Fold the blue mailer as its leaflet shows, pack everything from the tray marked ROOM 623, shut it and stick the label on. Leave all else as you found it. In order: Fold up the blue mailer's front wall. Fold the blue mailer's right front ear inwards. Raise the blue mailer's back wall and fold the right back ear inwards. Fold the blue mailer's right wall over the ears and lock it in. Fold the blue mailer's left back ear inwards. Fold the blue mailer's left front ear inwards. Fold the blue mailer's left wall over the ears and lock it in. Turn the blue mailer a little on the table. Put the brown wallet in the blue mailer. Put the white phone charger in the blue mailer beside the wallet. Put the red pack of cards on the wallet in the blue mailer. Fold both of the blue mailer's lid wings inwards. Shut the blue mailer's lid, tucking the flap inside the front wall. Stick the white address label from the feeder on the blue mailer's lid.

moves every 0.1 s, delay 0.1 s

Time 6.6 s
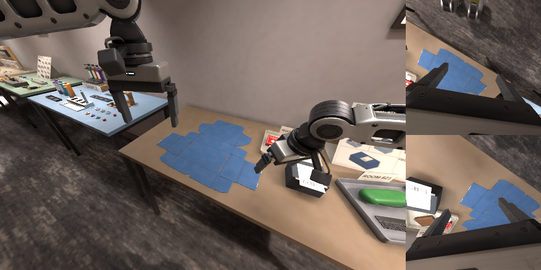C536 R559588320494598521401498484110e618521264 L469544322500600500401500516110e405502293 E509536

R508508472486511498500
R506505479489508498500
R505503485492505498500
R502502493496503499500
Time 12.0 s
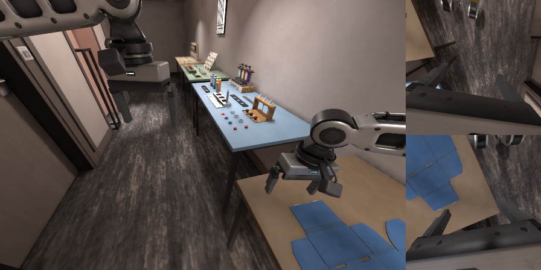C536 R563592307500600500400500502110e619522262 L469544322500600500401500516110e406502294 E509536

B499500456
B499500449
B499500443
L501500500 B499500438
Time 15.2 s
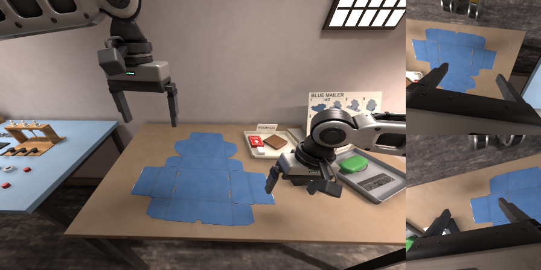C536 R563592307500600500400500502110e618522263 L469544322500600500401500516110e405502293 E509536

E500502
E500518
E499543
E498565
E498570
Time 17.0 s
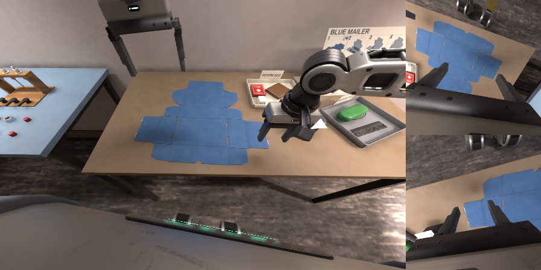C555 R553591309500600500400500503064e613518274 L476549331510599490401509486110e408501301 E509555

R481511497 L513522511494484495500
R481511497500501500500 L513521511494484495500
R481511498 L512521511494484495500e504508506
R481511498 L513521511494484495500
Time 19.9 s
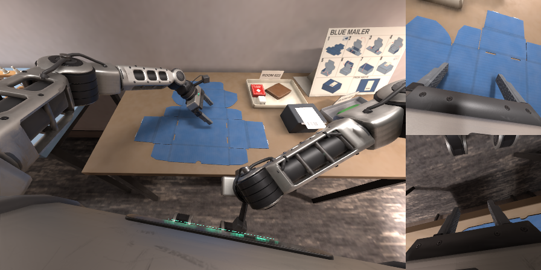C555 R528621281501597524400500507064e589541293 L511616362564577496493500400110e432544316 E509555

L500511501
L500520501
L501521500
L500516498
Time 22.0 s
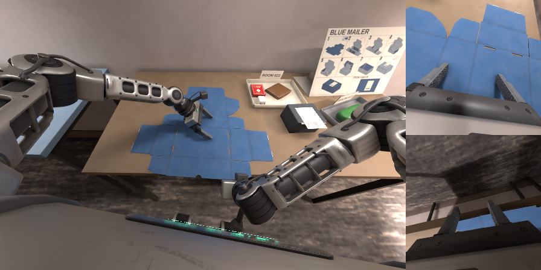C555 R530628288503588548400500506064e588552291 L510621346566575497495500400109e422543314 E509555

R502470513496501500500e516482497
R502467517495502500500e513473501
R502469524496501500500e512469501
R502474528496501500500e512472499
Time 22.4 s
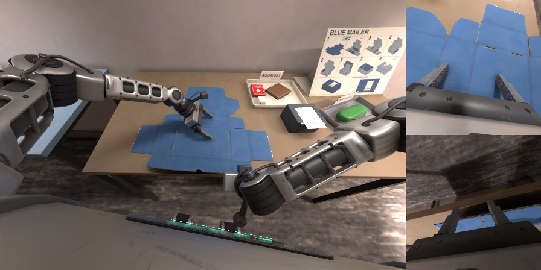C555 R530616292503590543400500506064e595542290 L510620346566575497495500400109e422542314 E509555

R503480532496502501500e511475497
R503487535496501501500e509479497
R503496537
R503504532
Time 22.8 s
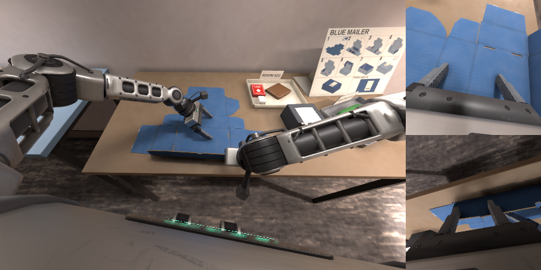C555 R531609305502593537400500506064e598534289 L510620346566575497495500400109e422542314 E509555

R506511504
R510516475
R522517467e518510485
R532514477e527503477
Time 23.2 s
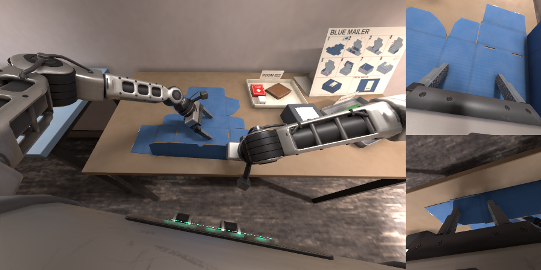C555 R535614302502593537400500506064e603538285 L510620346566575497495500400109e422542314 E509555

R538511491e532496471
R537508503e529491471
R524504521
R508502535
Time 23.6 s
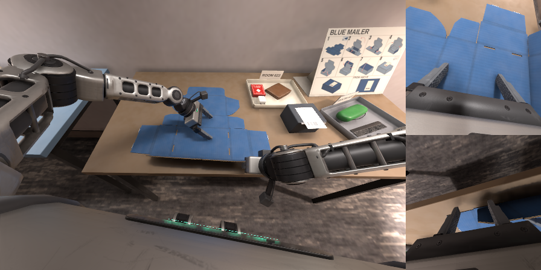C555 R550619300502593537400500507064e614536275 L510621346566575497495500400109e422543314 E509555

R495500540
R486500536
R474500526e475500525
R465500515e469503527
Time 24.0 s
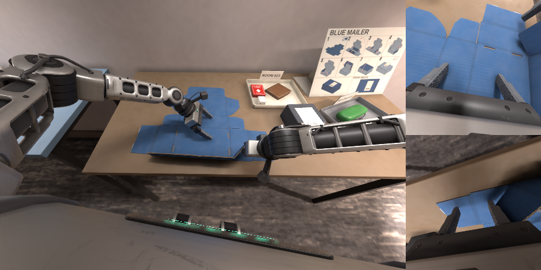C555 R547619316502593537400500507064e606535283 L510621346566575497495500400109e422543314 E509555

R462500502e469505524
R466500496
R487498509497500500500
R509496526493500500500
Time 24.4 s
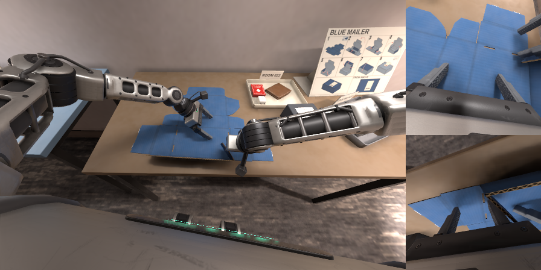C555 R532618317502593537400500506064e596536291 L510621346566575497495500400109e422542314 E509555

R518494535490500502500
R517494536488500503500 L499515492
R514492536487500504500
R511492534486499504500
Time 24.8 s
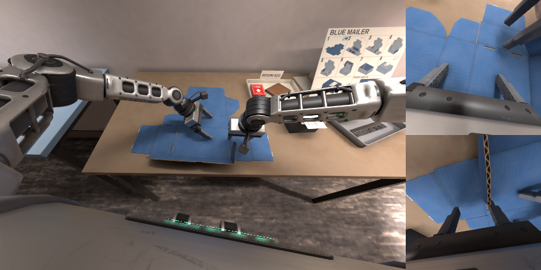C555 R539616332500598522400498507064e597532290 L510621346566575497495500400109e422542314 E509555

R509494534486499504500 L498514492
R508498535487499504500
R506506536492499503500e473511513
R504513535497500501500 L499514493
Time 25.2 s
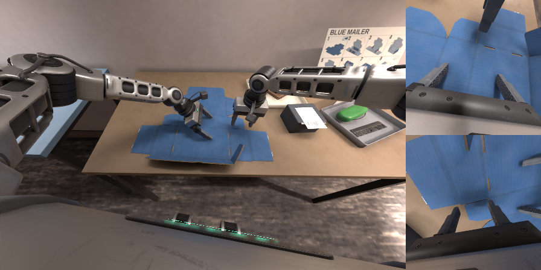C555 R542613347493600502400493507064e588536295 L510621345566575497495500400109e422542314 E509555

R503510523
R502505509
hold
hold
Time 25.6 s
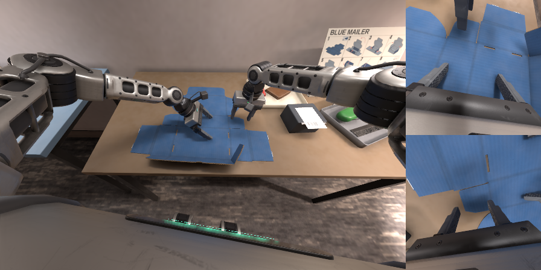C555 R543617355493600500400493507064e582539297 L510621345566575497495500400109e422542314 E509555

hold
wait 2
R501502501
hold
R500501501
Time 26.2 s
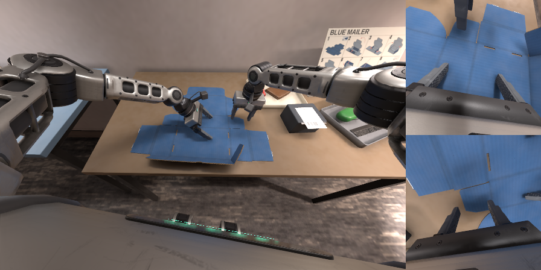C555 R543617355493600501400493507064e583539297 L510621345566575497495500400109e422542314 E509555

hold
hold
R499507500
R498514500
R497515499
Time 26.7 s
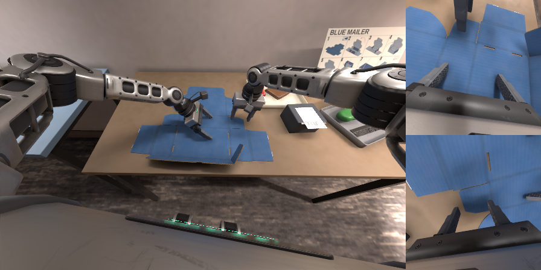C555 R543620355493600501400493507064e582541297 L510621345566575497495500400109e422542314 E509555

R497511500
R495506501
R493502501
R491502501
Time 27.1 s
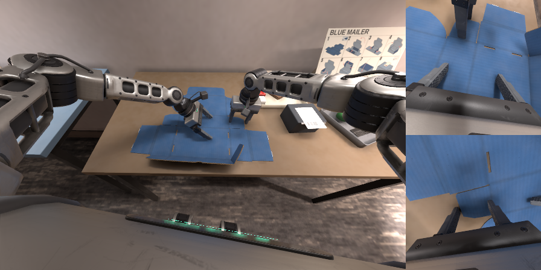C555 R541622355494600501400494507065e580542297 L510621345566575497495500400109e422542314 E509555

R490502501
R491499501
R491496501
R491492501500499503500
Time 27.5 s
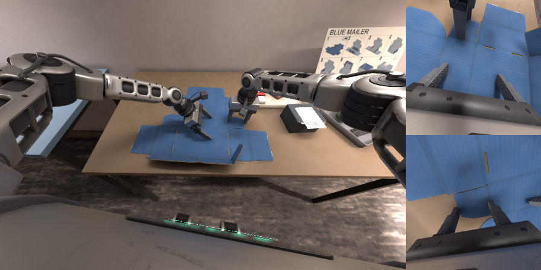C555 R540621355495600501400495507066e578542298 L510621345565576497495500400110e422542314 E509555

R491489501500499505500
R490485501500500506500 L500514494
R488481501500500508500
R484477502501500512500e510491499
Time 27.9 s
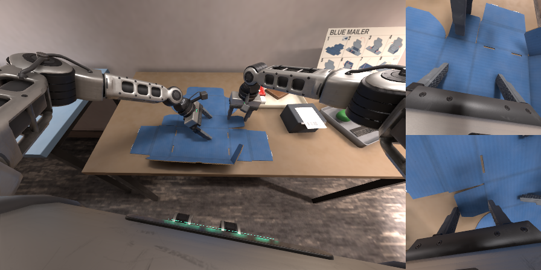C555 R539615355490599501401490507066e581539297 L510621345565576497495500400110e422542314 E509555

R480477502501499515500
R476480502501499517500
R473484502501500518500
R469490503501500518500
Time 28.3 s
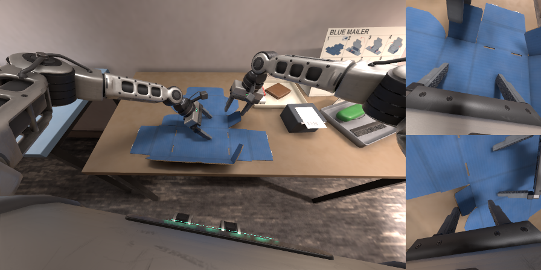C555 R532605356469595502405469507065e586537296 L510620345565576497495500400110e422542314 E509555

R467497503501499517500
R469505503501499514500
R479511502501500509500
R507507501500500501500 L500514494500501502500
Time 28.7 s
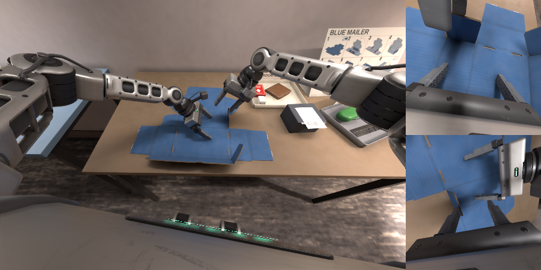C555 R521603356453588503412453506064e585542295 L510620345566575496494500400109e422542314 E509555

R531492500500500495500e515487496
R542497498500500494500
R541510498500500497500
R531519504500500499500
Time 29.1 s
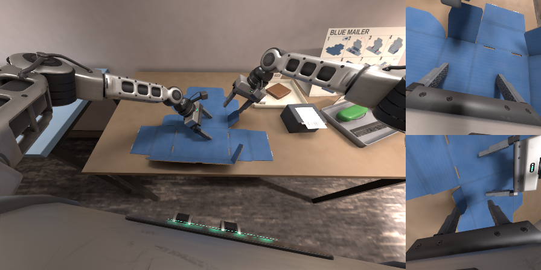C555 R536604356459591503409459506064e592539292 L510620345566575496494500400109e422542314 E509555

R517522508
R498524507
R486523504
R489515502
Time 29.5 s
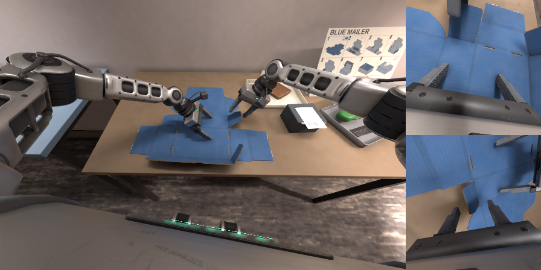C555 R537613358459591503409459506064e588545293 L510620345565576497494500400109e422542314 E509555

hold
R500500501
hold
hold
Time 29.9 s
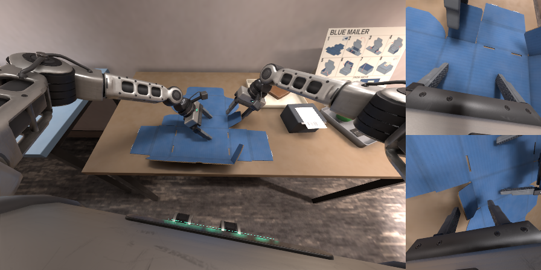C555 R536614358459591503409459506064e588546293 L510621345565576497494500400109e422542314 E509555

hold
R500501501500500500460
R500501501500500500460
R500501501500500500460
R500501501500500500476
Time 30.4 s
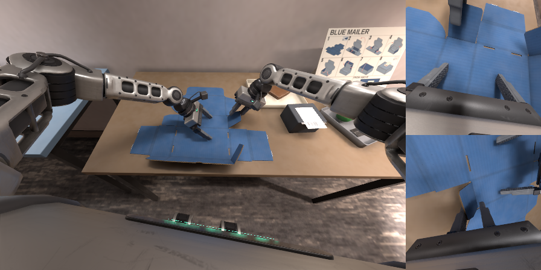C555 R535614358458591503409458506004e587546293 L510620345565575496494500400109e422542314 E509555

hold
hold
L491506494
L477493493500501501500
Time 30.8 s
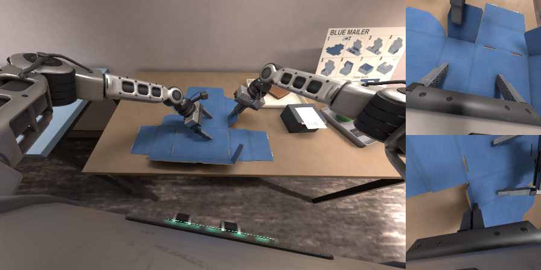C555 R535614358458591503409458505003e588546293 L510620345566575496494500400109e421542313 E509555

L464479495500501499500
L462468498500501497500
R502502498503500499500 L461472499498501496500
R502499494511500500500e524493488 L459480500497503494500e468498480
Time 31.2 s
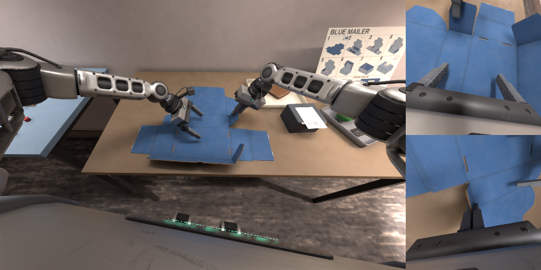C555 R536613358458591504409458506002e589545292 L495611342567574495493500400110e405537306 E509555

R501497491517500501500 L456487501496504492500
R501496489519499502500 L454489502496504491500
R501497489519498502500 L454490502496505491500
R500498489519498502500 L454490502495505491500
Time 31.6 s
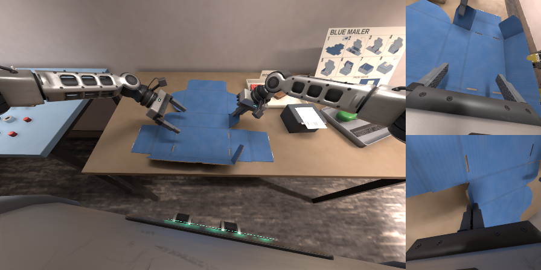C555 R536611355456586526410456495002e603543284 L475605343575565487487495401110e394539296 E509555

R500498488520498502500 L457491503494503491500
R501499488520498502500 L461493506492501491500e498514494
R500499487519497502500 L470496509490499491500e505519500
R500500487519497502500 L482501511487496492500e512520506
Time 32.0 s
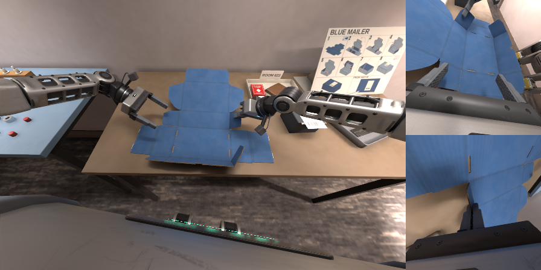C555 R536609350452574548412456480003e612544275 L457601345583552479483487402110e393545293 E509555

R500501487519497501500 L492504513486494493500e516520509
R500501487519497501500 L497505513486493493500e518519509
R500502487519497500500 L498505514486492494500e520520510
R500502487519496500500 L498506515486492494500e524519511
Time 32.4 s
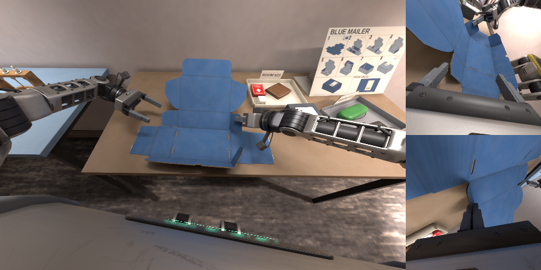C555 R536607345448555565415461465003e616557262 L453602351590537478489469406110e401554298 E509555

R500503487518496500500 L499505511489494496500e520515509
R500503488518496500500 L500502505495497498500
R501503490514497499500 L500501501
R501503494507499499500
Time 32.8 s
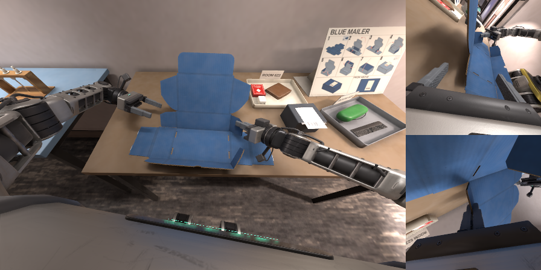C555 R536607340444535575418472451003e615570248 L453603354594529480494458410110e406558300 E509555

hold
hold
hold
L517506496500500500460
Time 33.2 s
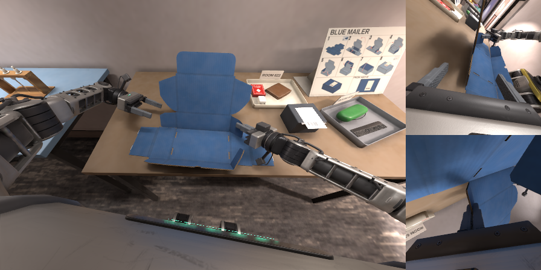C555 R536607339443533576418473450002e615571246 L453604354594529480494458410110e406558300 E509555

L534511493500500500460e498514491
L541513491500500500460e502521489
L539512492500500500463e506521491
L533510493e507515495
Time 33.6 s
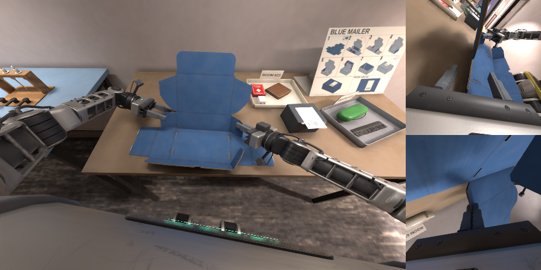C555 R536607339443533576418473450002e615571247 L469609351593529480494458410043e407565296 E509555

L526508495
L515504497
hold
hold
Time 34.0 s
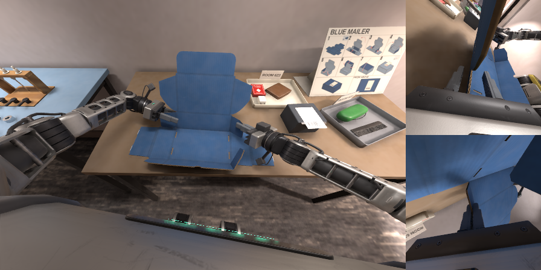C555 R536607339444533576418473450002e615571247 L476611349593529480494458410044e409567296 E509555

hold
L500501500500500500460
L501501500500500500460
L501501500500500500470
L501500500
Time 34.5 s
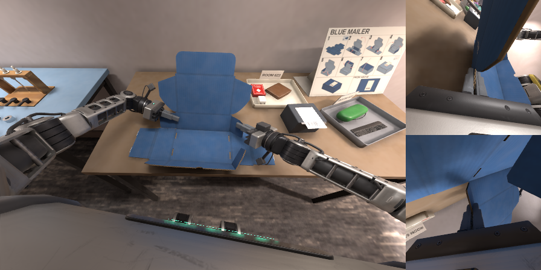C555 R536607339443533576418474450002e615571246 L476611349593530480494457410003e409567296 E509555

hold
R500503500
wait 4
R507499490500500499540
R515494480500500499540
R518491476500500500540
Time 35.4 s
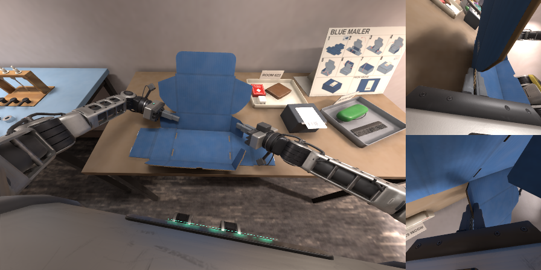C555 R538607336444533576417474450035e618569242 L476611349593529479494457410003e409567295 E509555

R516491478499500500540
R514494486493503502540 L499500500
R511497493487506504527 L499499500501500499500
R509499496485507504500
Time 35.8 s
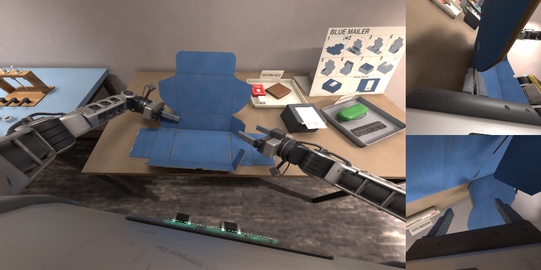C555 R545603328445537575417469455109e623561237 L476610349593529480494457410003e408567295 E509555

R509500496484508504500 L500499500
R509500495484508504500 L500498500500500499500
R509499495484508504500 L499498501500500498500
R509499495484507504500
